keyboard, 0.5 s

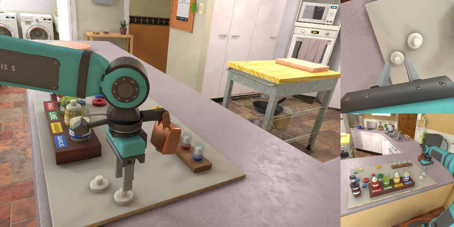R -71 364 453, 0 100 0, -48 0 87, 38. Camera 432, 4 40 92, 100 -9 0

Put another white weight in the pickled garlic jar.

> f11 w1
